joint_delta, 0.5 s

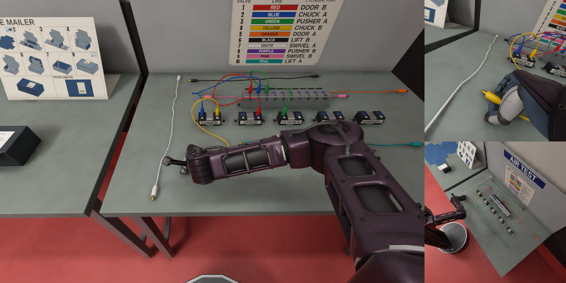R joints 75 17 -108 106 22 -66 129, 484 90 1, 8 43 -90, 99 -17 1, 15, tips 14 20 90, 14 58 92, 6 36 62, -8 34 56, -18 33 50. Torso joints 677. Base. Head 0 50. Camera 128 -1 534, 64 0 -77, 0 -100 0

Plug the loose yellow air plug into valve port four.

R494498499494495502501499t500502500i500498500m500500500r500500499l500500500 B500500500 E501500
